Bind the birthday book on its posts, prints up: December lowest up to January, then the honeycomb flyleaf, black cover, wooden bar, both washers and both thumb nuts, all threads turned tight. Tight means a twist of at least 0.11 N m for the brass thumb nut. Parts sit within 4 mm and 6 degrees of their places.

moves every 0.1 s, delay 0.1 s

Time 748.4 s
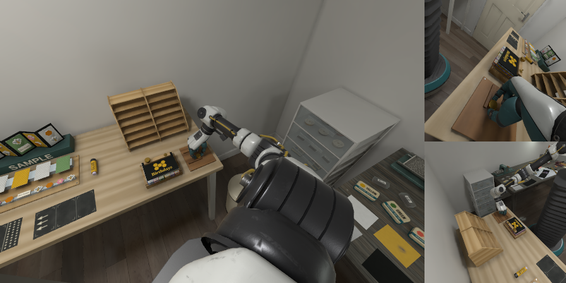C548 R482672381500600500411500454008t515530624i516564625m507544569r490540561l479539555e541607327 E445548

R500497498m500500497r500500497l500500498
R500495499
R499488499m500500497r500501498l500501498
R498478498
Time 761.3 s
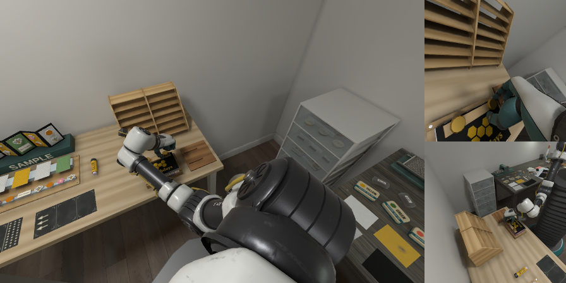C548 R446657374500600499524501597018t515524624i515570626m506543570r490540562l478540555e497627294 E445548

R500499499501444500500r500500502l500500504
R500498499501444501500m500500502r500500502l500500502
R500498499500444501500r500500502l501500501
R500498499499444500500
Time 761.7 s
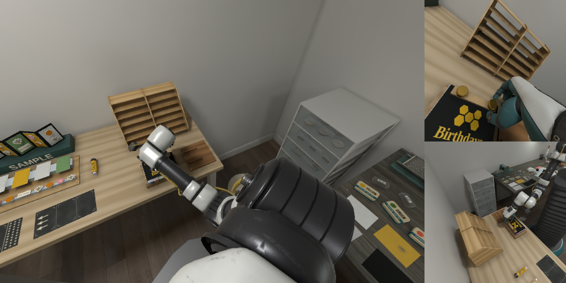C548 R446657374500600500450500587018t515524624i515570626m506543573r490540565l478539559e515629300 E445548

R500499499499444500500
R500499499499444500500
R500499500499444500500
R500498500499444500500
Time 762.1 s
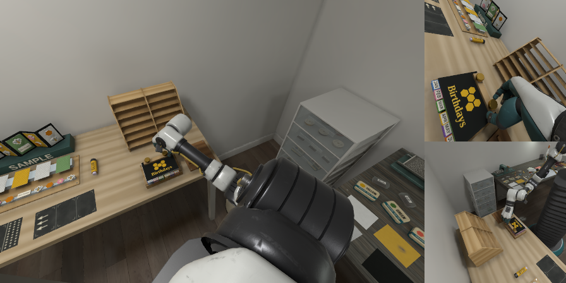C548 R446658374501600501404501529018t515524624i515570626m506543574r490540566l479539559e524621314 E445548

R499498500499445501500
R499498499499444500500
R499498499499446500500
R499497498499448500500
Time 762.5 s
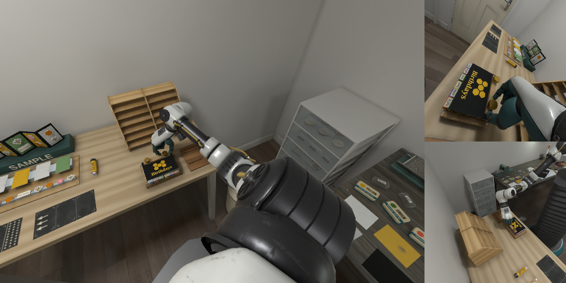C548 R446658374501600501411501455018t515524624i515570626m506543574r490540566l479539559e510612325 E445548

R500497498499454500500
R500497497500468500500
hold
hold
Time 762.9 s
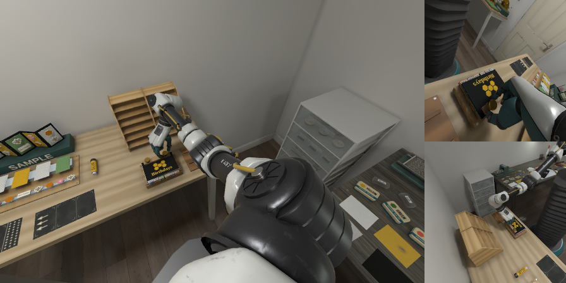C548 R446658374500600500446500416018t515524624i515570626m506543574r490540566l479539559e496603328 E445548

R502498499500500500500
hold
hold
hold
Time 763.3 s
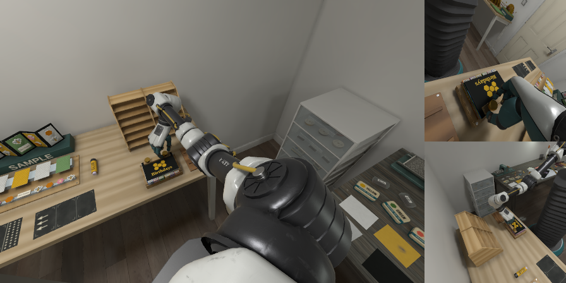C548 R446658374500600500447500416018t515524624i515570626m506543574r490540566l479539559e495602328 E445548

Rt500504500i500494499
R500497498500501500500
R501497498500503500500t500504500i500494500
R501498498500506500500t500504500i500496500
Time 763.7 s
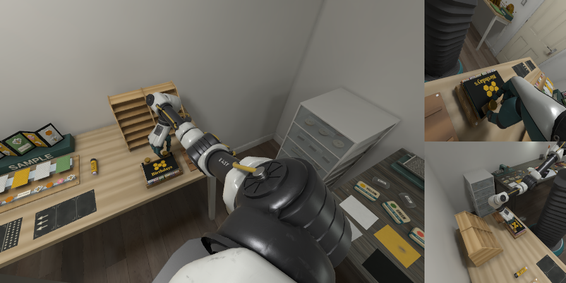C548 R446658374500600500446500416012t515527624i515565625m506543574r490540566l479539559e496603328 E445548

R501499499500515500500t500504500i500501500
R500499499500526500500t500501500i500498500
R501498499501539500500t501507498i501491498m500500499r500500499l500500499
R501498497500549500500t501513496i502484495m500500497r500500497l500500497
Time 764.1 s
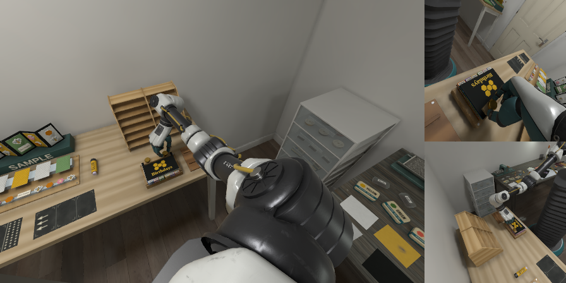C548 R446658374500600500426500432010t515529624i515565626m506543574r490540566l479539559e507610326 E445548

R501498497500555500500t502517494i503480493
R500498498500555500500i503482494m500500497r500500497
R499498499501555500500t503517495i503482494m500500497r500500497l501501498
R499497499501555501500m500500497l501501498
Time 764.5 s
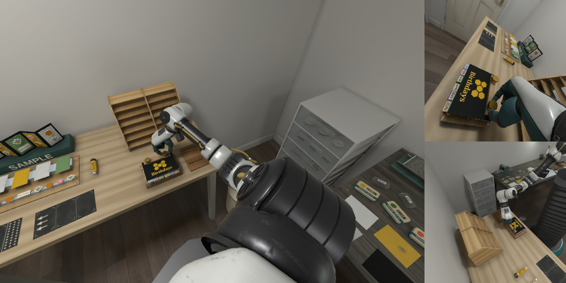C548 R446658374501600499400501498008t514530624i516563625m506543570r490540563l479539556e523619316 E445548

R499497498501555501500m500500497r500500497l501501498
R499498498501557500500t504518495m500500497l500500498
R500498499500558499500m500500497r500501497l500500498
R500498499500558499500
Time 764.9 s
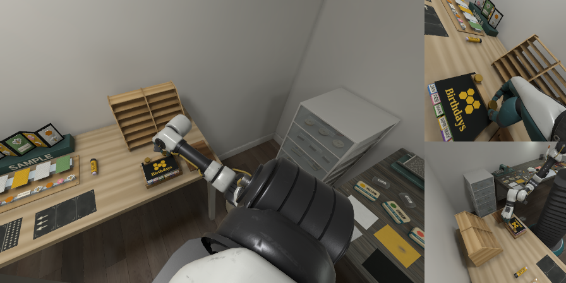C548 R445658374500600499433500574008t514530624i516563625m506543566r490540559l479540553e518628302 E445548

R500498499501558499500m500501497r500501498l500501498
R499498498501558499500
R499497498500558498500
R499497498500558498500m500501499r500501499l500501499
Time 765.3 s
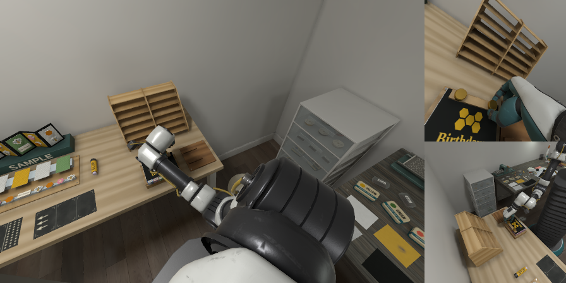C548 R446658374499600499494501600009t515530624i516563625m507544563r490541557l478541552e500628294 E445548

R499497498500558498500
R499497498500558499500
R498497498500558499500r499501499
R498497498500557499500
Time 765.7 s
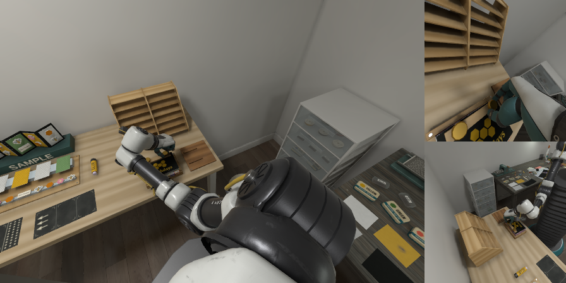C548 R446658374499600500566501575009t515530624i515563625m507545563r490542556l478542551e483619299 E445548

R499497498500541499500
hold
hold
hold
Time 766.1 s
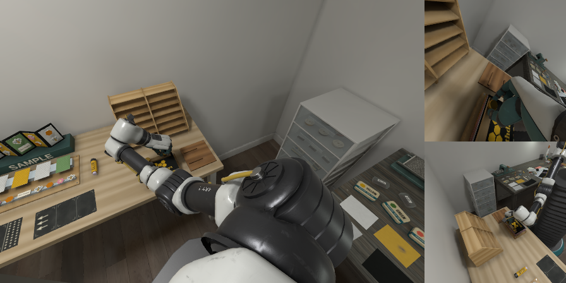C548 R446658374500600501592500538009t515530624i515563625m507545563r490543556l478542551e477612304 E445548

hold
R499497498499497500500t502511497i502489497
R499497498499491500500t500502500i500498500
R499497498500478500500t500498500i500502500
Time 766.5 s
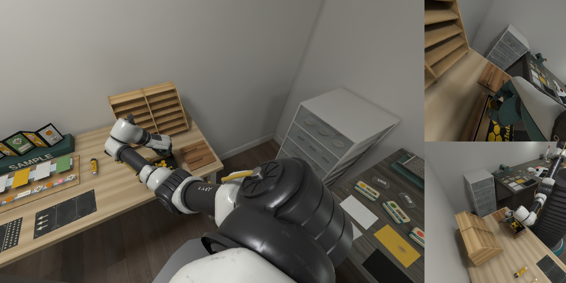C548 R446658374500600500591500540009t515530624i516564626m507545563r490543556l478542551e477613303 E445548

R500497499500466500500t500496500i500503500
R501498499500455500500t499494500i500505499m500500502r500499501l500499501
R501498499500449500500t500495500m500499505r501497503
R501499499501445500500m500499506r500498506l501498505
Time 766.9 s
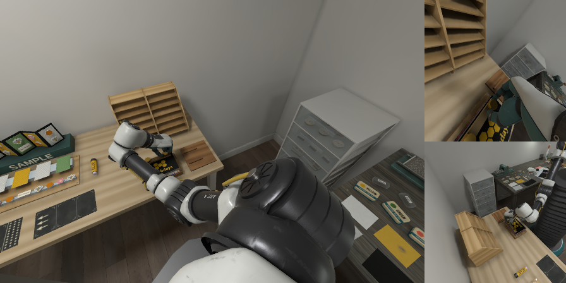C548 R446658374500600499562501579016t515525624i515568625m507545564r490542556l478541551e488623296 E445548

R501498499501444500500m500500506l501499503
R501498499500445500500m500500506r500500503l501499506
R500498499500445500500m500500502r500500502
R500499499500445500500m500500502r500500502l500499504
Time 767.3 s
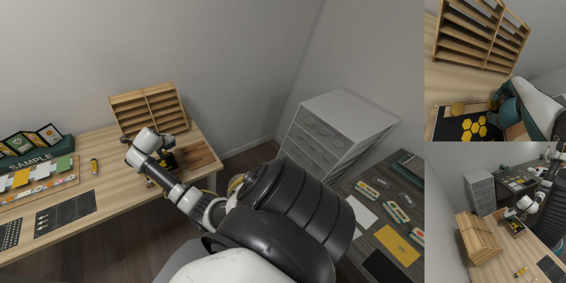C548 R446657374501600499492501600019t515523624i515570625m507544571r490540562l479540557e504629295 E445548

R500499499500444501500m500500502r500500502l500500502
R500499499500444501500r500500502l500500501
R500498499499444500500r500500502
R500498499499444500500m500500501
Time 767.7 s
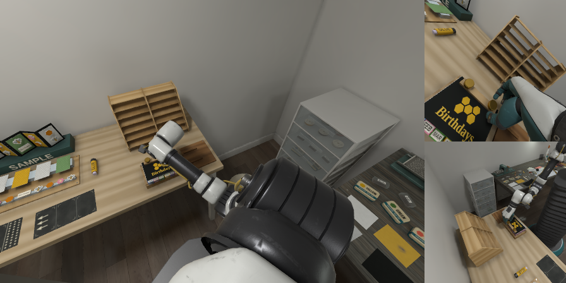C548 R445658374501600501419500559019t515523624i515570625m507544573r490540565l478539559e521626306 E445548

R500498500499444500500
R500499500499444500500
R499498500499444500500
R499498499499444501500
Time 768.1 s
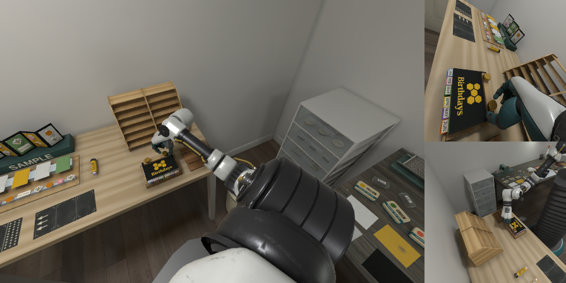C548 R445658374501600501401501488019t515523624i515570625m507544574r490540566l478539559e520617319 E445548

R499498499499445501500
R500498499499448500500
R500497498499452500500
R500497497499464500500
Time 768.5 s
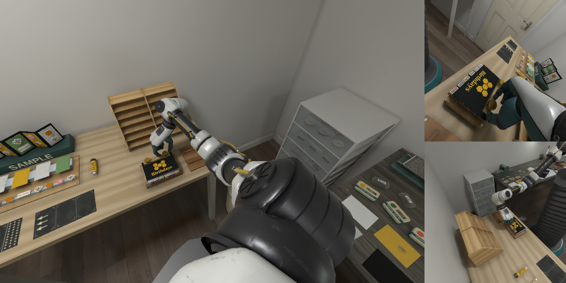C548 R445658374500600500433500426019t515523624i515570625m507544574r490540566l478539559e501606327 E445548

R500497497500481500500
hold
hold
hold
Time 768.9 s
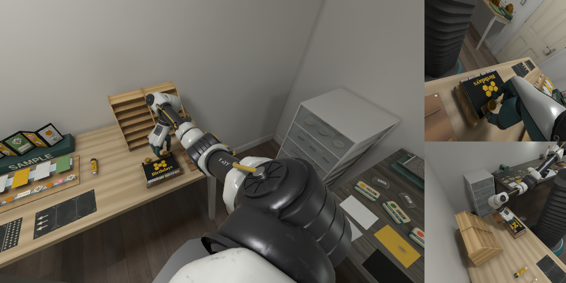C548 R445658374500600500446500416019t515523624i515570625m507544574r490540566l478539559e495602328 E445548

hold
Rt500501500
Rt500505500i500496500
R500498498500501500500
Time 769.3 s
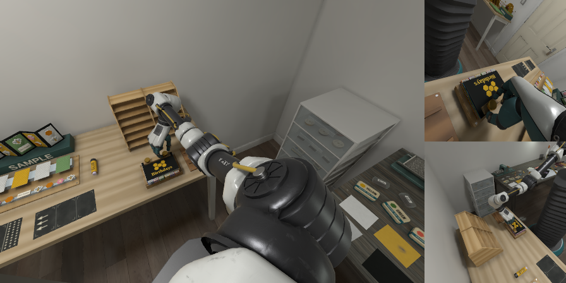C548 R445658374500600500446500416018t515524624i515570625m507544574r490540566l478539559e495602328 E445548

R500498498500503500500t500504500i500496500
R501498498500506500500t500501500i500496500
R501498499500515500500t500499500i500496500
R501498499500525500500i500496500
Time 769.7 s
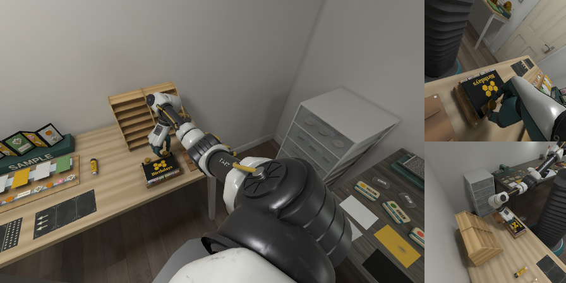C548 R445658374500600500438500422012t515527624i515565625m507544574r490540566l478539559e498605328 E445548

R501499499501539500500t500501500i499500500
R502498498501550500500t501508498i501494498m500500499
R502498498500555500500t501515496i502487496m500500497r500500497l501500497
R501498498500555501500t502518494i503482494
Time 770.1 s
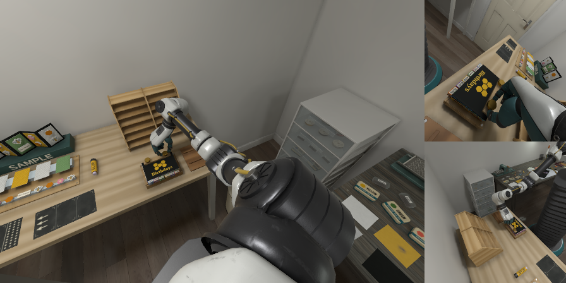C548 R446658374501600501407501462010t515529624i515564625m507544574r490540566l478539559e517615322 E445548

R499498498500555501500m500500497r500500497
R499498498501555501500t503517495m500500497r500500497l501500498
R499497498501555500500m500500497l501500498
R500497498501556500500m500500497r500500497l500500498
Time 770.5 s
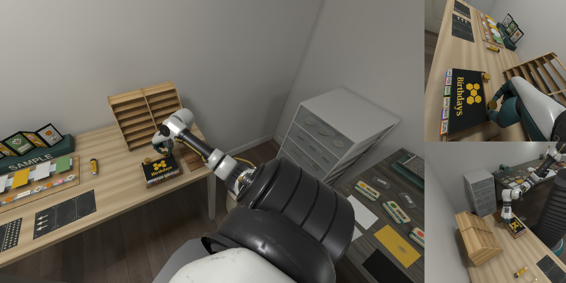C548 R445658374500600500406500535009t514530624i515563625m507544570r490540561l479539556e523624310 E445548

R500497498500558500500m500500497r500501497l500500498
R500498498500558499500
R499498499500558499500m500500497r500501498l500501498
R499498499501558498500
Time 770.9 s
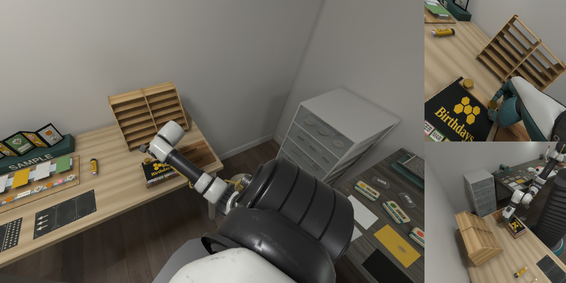C548 R446658374499600499457501591008t514530624i515563625m507544566r490541558l479540554e509629296 E445548

R499498498501557498500m500500497r500501498l500501498
R499497498500557499500
R499497498500558499500
R499497499500558499500t504517495m500501499r499501499l500501499
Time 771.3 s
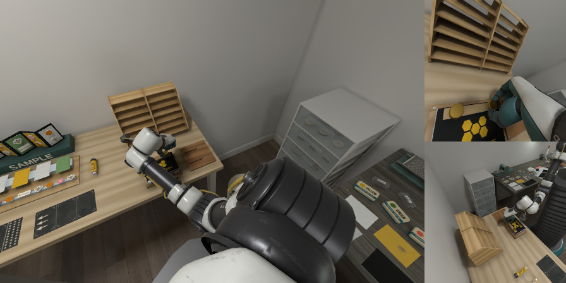C548 R446658374499600499533501594009t514530624i515563625m507544563r490541556l478541551e491625295 E445548

R498497498500558499500
R498497498500556499500
R499496498500540499500
R499496498499519499500
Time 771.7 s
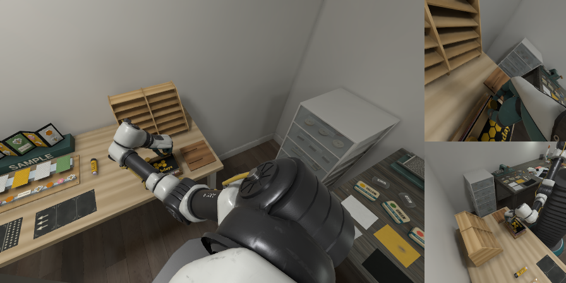C548 R446658374499600501589501546009t514530624i515563625m507545562r490542556l478542551e477613303 E445548

hold
hold
hold
R499497499500496500500t502510497i502490497
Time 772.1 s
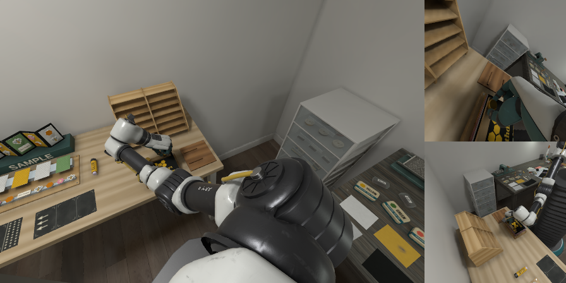C548 R446658374500600500592500538009t515530624i515563625m507545562r490542556l478542551e476612304 E445548

R499497499500490500500t500502500i500498500
R500497499500478500500t500498500i500502500
R500497499500466500500t500496500i500503500
R501498499500455500500t500496500i501503500
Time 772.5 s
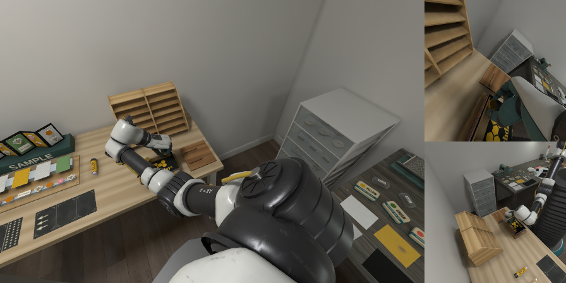C548 R446658374500600500583500556012t515529624i515566625m507545562r490542556l478542551e481617300 E445548

R501499498500449500500i500502500
R501499499500446500500
R501499499501444500500t500498500i500501500m500499505r500500503l500499504
R501498499501444500500i500501500m500498507r500499503l500499503
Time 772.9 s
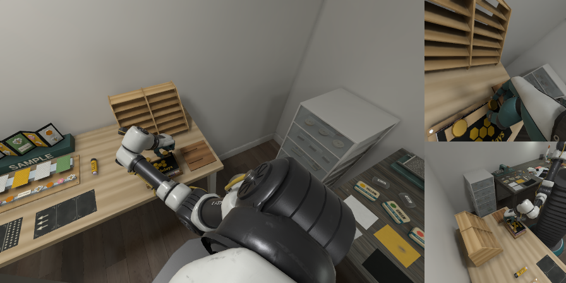C548 R446658374500600499529501596016t515525624i515568625m507545562r490542556l478542551e496627294 E445548

R501499499500444500500i500502500m499499508r500498507l501498506
R500498499500444500500m499500506r500500504l501499503
R500499499500444500500m500500502r500500503l500500503
R499499499500444501500m500500502r500500502l500500502
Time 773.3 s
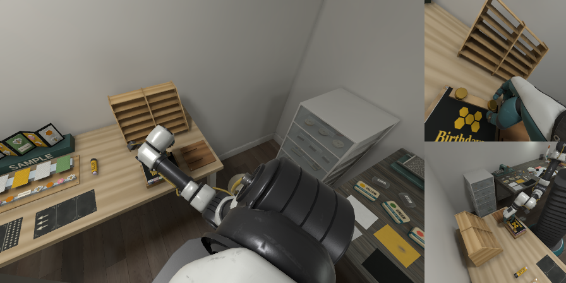C548 R446658374501600500455500589018t515524624i515570625m506544571r490541562l478540557e514629299 E445548

R500499499499444501500m500500502r500500502
R500498499499445500500r500500502
R500498499499445500500m500500502r500500502l501500501
R499499500499444500500
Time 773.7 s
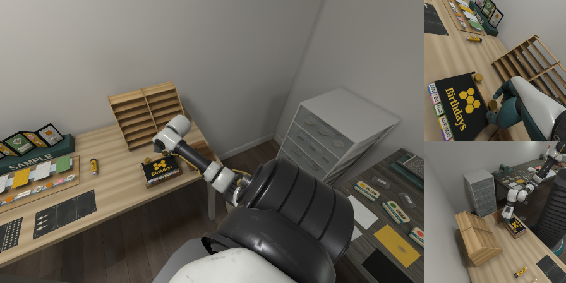C548 R445658374501600501406500534018t515524624i515571625m506543573r490541564l478540558e524622313 E445548

R499499500499444500500
R499498499499444500500
R500497499499445500500
R500497499499448500500
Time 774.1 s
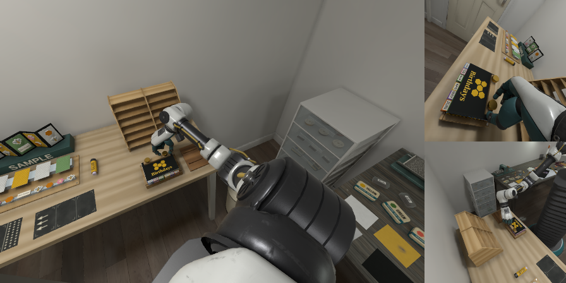C548 R445658374501600501408501460018t515524624i515570625m506543574r490541565l479540559e511612324 E445548

R500498499499451500500
R500498497499464500500
R500497497500481500500
hold
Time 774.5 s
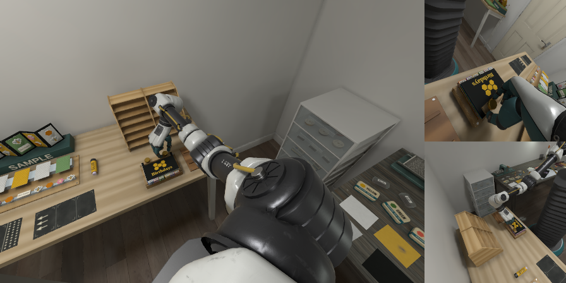C548 R445658374500600500445500417018t515524624i515570625m506543574r490541565l479540559e495602328 E445548

hold
hold
R500498498
Ri500499500
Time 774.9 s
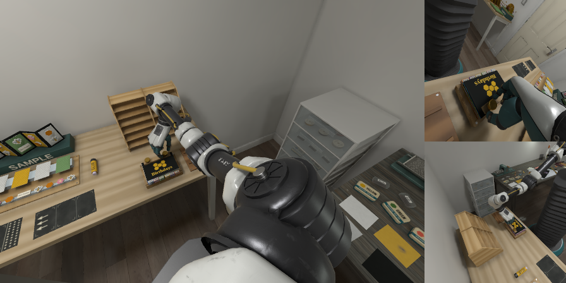C548 R445658374500600500446500416018t515524624i515570625m506543574r490541565l479540559e494602328 E445548

Rt500504500i500495500
R501498498500501500500
R501498498500502500500i500495500
R501498499500504500500t500503500i500495500
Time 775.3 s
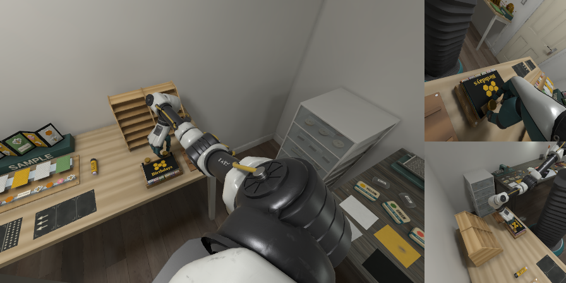C548 R445658374500600500446500416013t515527624i515566626m506543574r490541565l479540559e495603328 E445548

R501498499500511500500t500503500i500495500
R501498499500521500500t500501500i500498499
R501499498500534500500t501507498i501491497m500500498r500500499l500500499
R501499498500546500500t502514496i502485495m500500497r500500497l500500497
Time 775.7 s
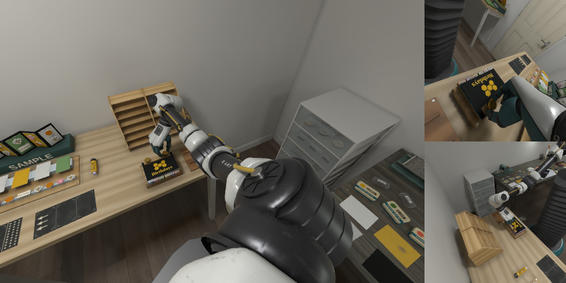C548 R446658374500600500425500433010t514528624i515564625m506543574r490541565l479540559e504608326 E445548

R502498497500553500500t503517495i503482494m500500497
R501498497500556500500i503484494m500500497r500500497
R501498497500556500500t504517495i503483494m500500497r500500497l501501498
R500499497501556501500m500500497l501501498
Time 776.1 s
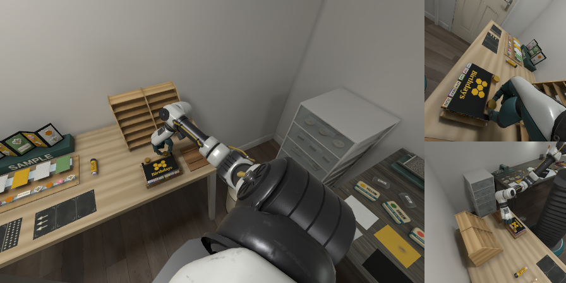C548 R446658374501600500400501491008t513530624i516562625m507544570r490541562l478540556e522618318 E445548

R499499496501557501500t505517495m500500497r500500497l501501498
R499499496501557500500
R499498497500557500500m500500497r500501497l500500498
R499498497500557500500
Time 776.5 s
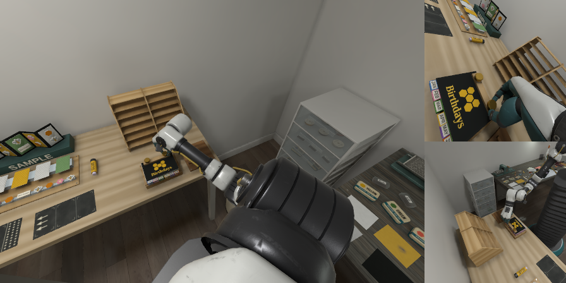C548 R446658374500600499428501570008t513530624i516562625m507544567r490541559l479541553e519627303 E445548

R499498497501557500500t506517495m500500497r500501498l500500498
R498498497501557499500
R498498497500557499500
R497498497500557499500i502484495m500501499r500501499l500501499
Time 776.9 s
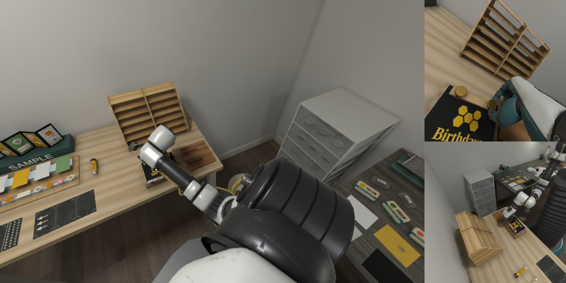C548 R446658374500600499487501599008t513530624i516562625m507544564r490542557l478541552e502629294 E445548

R497498498500557499500
R497498498500556499500
R497497498501544499500
R498497499501523499500
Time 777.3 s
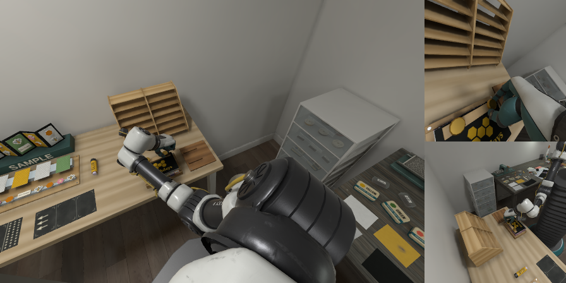C548 R446658374500600499559501581008t514531624i515563625m507545563r490543556l478542551e486622297 E445548

hold
hold
Rt505515495
Rt502507498i501492498
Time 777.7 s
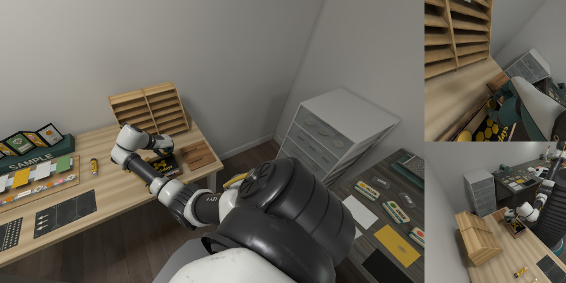C548 R446658374500600500568500573008t514531624i515563625m507545563r490543556l478542551e484621297 E445548

Rt499500500i500501500
Rt500498500i500503500
Rt500496500i500504500
Rt501492500i500508500m500500502r500499502l500499502
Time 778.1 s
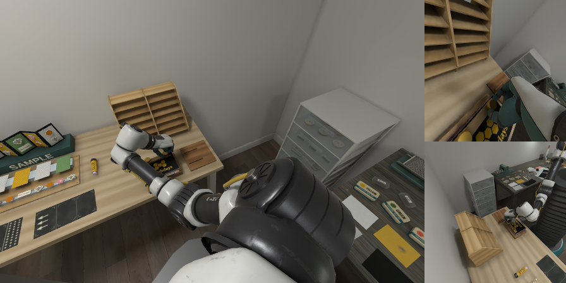C548 R446658374500600500568500573013t514528624i515566625m507545563r490543556l478542551e484620297 E445548

Rt501492500i500508500m500500506r500499504l500499503
Rt501495500i500505500r500497505l501497504
R500498498m499500506r500499506l501499505
R500497498m499499505
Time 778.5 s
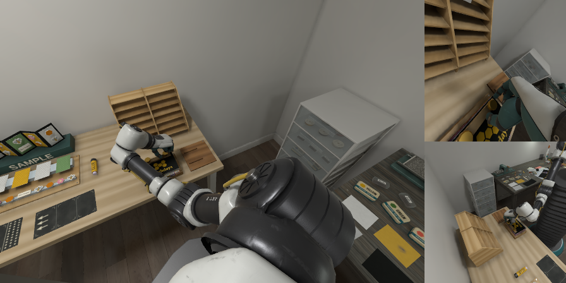C548 R446658374500600500568500574023t515521624i515573625m507544569r490540561l478539555e484620297 E445548

R500495498m500499505r500501503l500500503
R500490499r500500502
R500486499r500500502l500500502
R500487499
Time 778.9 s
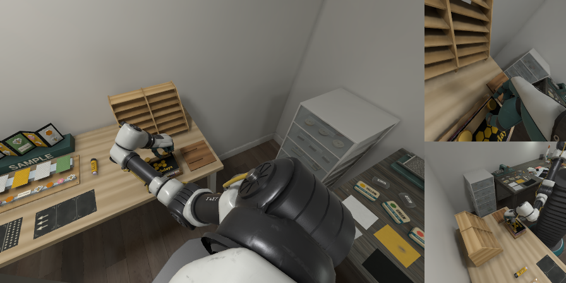C548 R446656374500600500568500573023t515520624i515573625m506543574r490540565l478539558e484620298 E445548

hold
hold
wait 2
Rt500496501i501505501m499500505
Rt500486502i502514502m498507525
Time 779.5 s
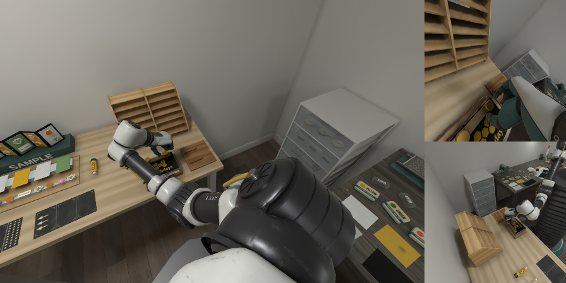C548 R446654374500600500568500574023t515520624i515574626m507543574r490541566l478540559e484620298 E445548

Rt500475501i505524500m497531545
Rt500473498i506526498m497556543
Rt500481497i506517497m501554524
Ri504509498m504532505
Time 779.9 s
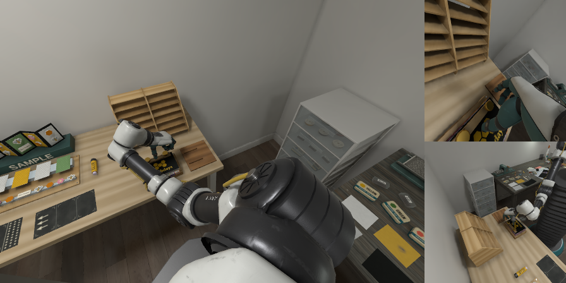C548 R446654374500600500568500574083t515494625i521601625m502583624r490541566l478540559e484620298 E445548

Rm503514499
Rm501505500
R500498498500498500500t500506501i500490501m501491500
R500499499500489500500t500511501i500488501m500487500
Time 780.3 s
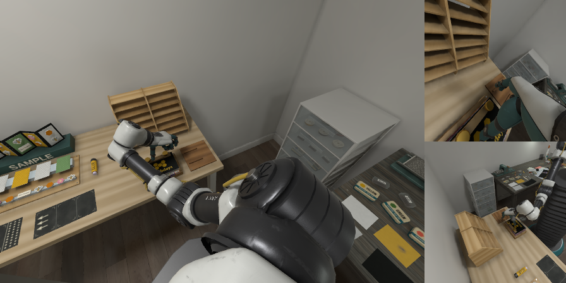C548 R446654374500600500568500574096t515488623i524606624m506606625r490541566l478540559e484620298 E445548

R500500499500480500500t500515501i500487500m500488500
R501500499500475500500t500513500i500488500m500488500
R501500498500475501500t500512500i500487500m500488500
R501500499500475501500t500513500i500487500m500488500
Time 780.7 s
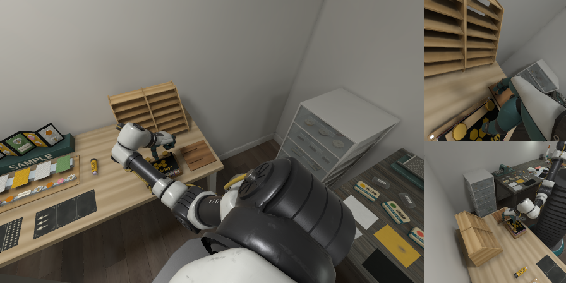C548 R446654374500600499546500589068t515505624i523588625m506588625r490541566l478540559e490624295 E445548

R500501499500475500500t500513500i500488500m500488500
R500501499501474500500t500511500i500488500m500488500
R500501498501475500500t500510500i500495500m500490500
R501501498500475500500t500507500i500495500m500495500
